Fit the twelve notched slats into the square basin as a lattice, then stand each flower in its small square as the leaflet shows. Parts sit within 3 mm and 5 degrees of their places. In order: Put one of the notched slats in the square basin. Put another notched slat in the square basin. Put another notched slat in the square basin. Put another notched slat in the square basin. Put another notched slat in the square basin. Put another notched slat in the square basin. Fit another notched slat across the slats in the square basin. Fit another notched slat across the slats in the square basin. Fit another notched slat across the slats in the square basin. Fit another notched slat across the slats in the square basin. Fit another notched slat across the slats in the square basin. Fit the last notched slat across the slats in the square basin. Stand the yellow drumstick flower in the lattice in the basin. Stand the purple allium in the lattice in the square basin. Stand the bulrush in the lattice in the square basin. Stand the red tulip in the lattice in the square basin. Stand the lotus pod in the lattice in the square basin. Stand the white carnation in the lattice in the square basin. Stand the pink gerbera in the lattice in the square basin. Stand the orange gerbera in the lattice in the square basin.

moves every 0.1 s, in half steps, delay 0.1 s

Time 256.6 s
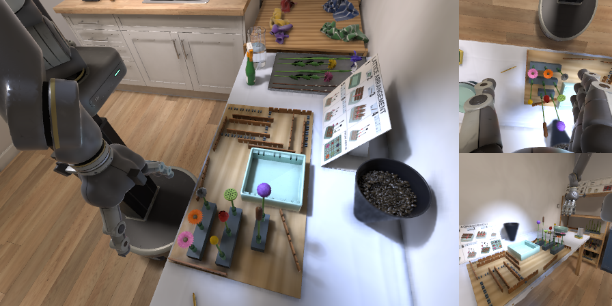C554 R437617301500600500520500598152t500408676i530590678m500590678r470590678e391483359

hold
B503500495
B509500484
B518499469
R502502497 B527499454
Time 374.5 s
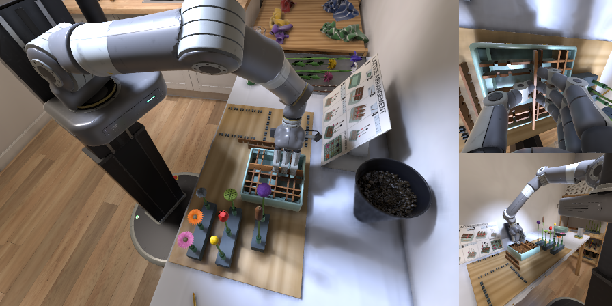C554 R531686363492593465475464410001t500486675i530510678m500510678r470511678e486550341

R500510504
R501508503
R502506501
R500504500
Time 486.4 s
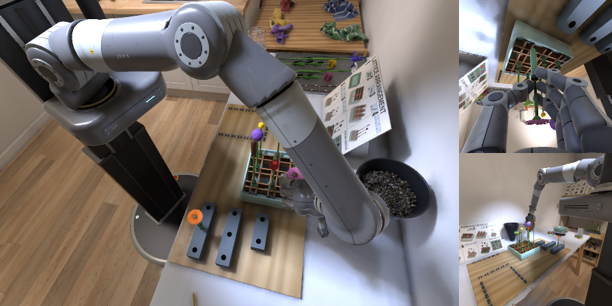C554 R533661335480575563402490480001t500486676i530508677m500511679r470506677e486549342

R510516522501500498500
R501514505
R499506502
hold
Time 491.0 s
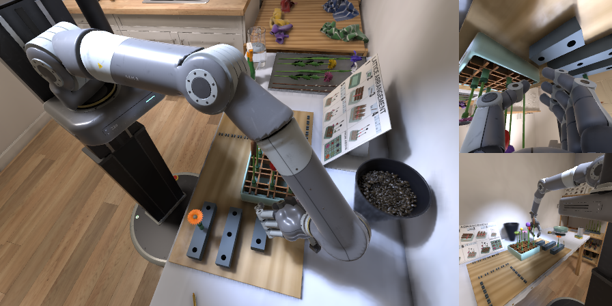C554 R512679318454575547422491439021t500477676i530521678m500521678r470521678e486565334

R414508488499452502500
R414514488497452501500
R414518488497450501500
R414520488497450501500
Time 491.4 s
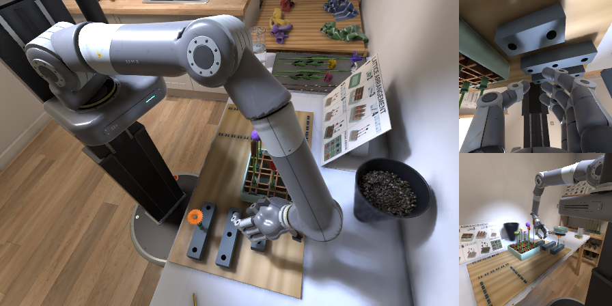C554 R490682314440576525453491412021t500477676i530521678m500521678r470521678e488554344

R418522488497452501500
R426524491499456502500
R441520493500466500500
R461514495498478499500
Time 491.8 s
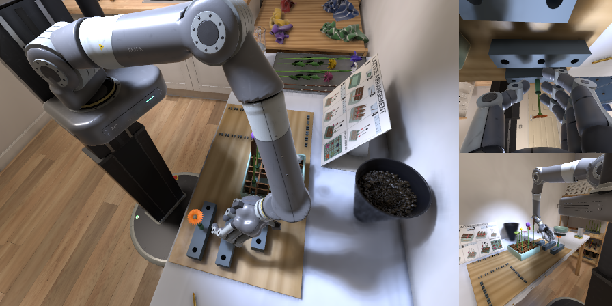C554 R475687312435576506480491402021t500477676i530521678m500521678r470521678e489551349

R478506498498488499500
R488504500497494501500
hold
hold
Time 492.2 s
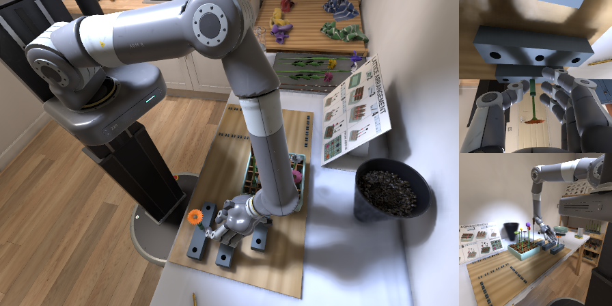C554 R471688311435576500488489401021t500477676i530521678m500521678r470521678e490550353

hold
R487500502t500495500i500505500m500504500r500505500
R476500504
R465500507t500496500
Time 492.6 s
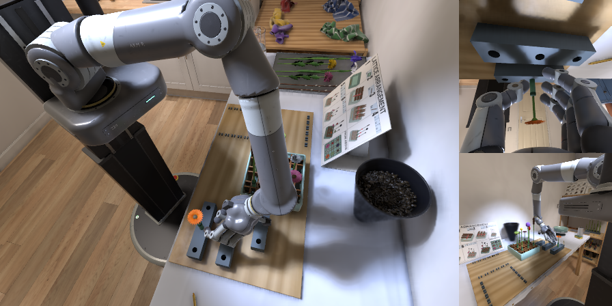C554 R469688311435576500488489401024t500475676i530523678m500523678r470522678e490550353

R460500509503498499500
R455500508
R455500508500500500500
R465500507
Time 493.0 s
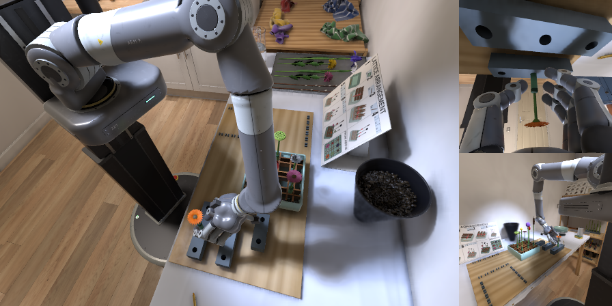C554 R460688313435576500489490401029t500472676i530526678m500525678r470525678e489547353

R476500504
R486498503
R495500501
R498500499
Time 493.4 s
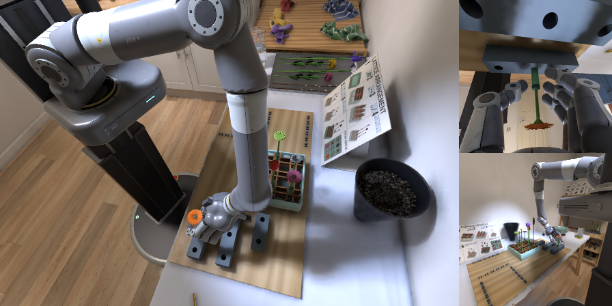C554 R456688314435576500489490401029t500472676i530526678m500525678r470525678e489546353

hold
hold
hold
Rt500508500i500492500m500495500r500492500
Rt500510500i500490500r500490500
